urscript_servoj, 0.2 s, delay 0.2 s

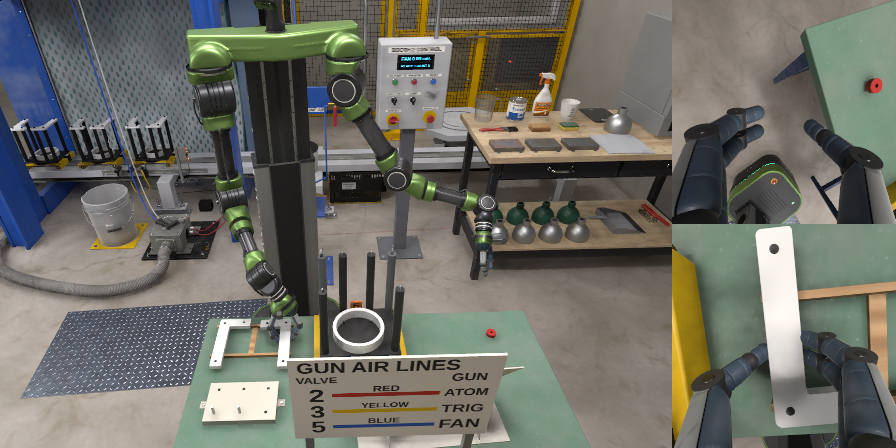R joints -11 -4 80 40 -49 86, 501 -101 25, 34 -7 -94, -21 -98 0, 30, tips 0 -22 144, 12 24 146, -12 24 146. L joints 65 25 54 54 -83 62, 425 673 106, 32 9 -94, 77 -61 20, 43, tips 0 31 145, 12 -30 146, -12 -30 146. Torso joints 748. Base. Camera 1596 -158 1221, -81 18 -56, 23 97 -2
servoj([-0.1969, -0.0649, 1.3937, 0.6963, -0.8571, 1.5065]) # right
rq_move(195) # right
set_thumb([0.000, -0.022, 0.144]) # right
set_index([0.012, 0.024, 0.146]) # right
set_middle([-0.012, 0.024, 0.146]) # right
servoj([1.1404, 0.4391, 0.9362, 0.9465, -1.4418, 1.0903]) # left
rq_move(168) # left
set_thumb([0.000, 0.031, 0.145]) # left
set_index([0.012, -0.030, 0.146]) # left
set_middle([-0.012, -0.030, 0.146]) # left
set_torso([0.748])
set_base([0.000, 0.000, 0.0000])

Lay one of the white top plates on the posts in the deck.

servoj([-0.2076, -0.0851, 1.5260, 0.6376, -0.9385, 1.6047]) # right
rq_move(224) # right
set_thumb([0.000, 0.004, 0.132]) # right
set_index([0.012, 0.000, 0.137]) # right
set_middle([-0.012, 0.000, 0.137]) # right
rq_move(167) # left
set_base([0.000, 0.000, 0.0002])
